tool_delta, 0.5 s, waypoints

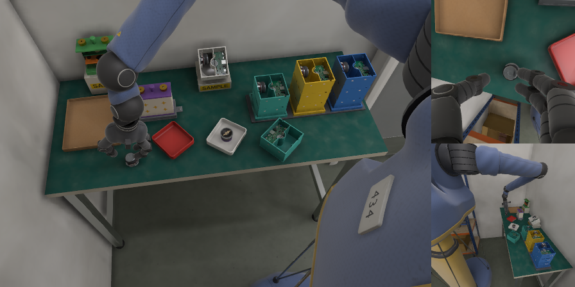R -289 902 526, -26 96 8, 94 24 23, 47, tips 0 -35 176, 15 34 178, -15 34 178. Base. Camera 980, -1 85 52, 100 1 0

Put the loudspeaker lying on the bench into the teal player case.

R494496493535505592501t500499500i500500500m500500500
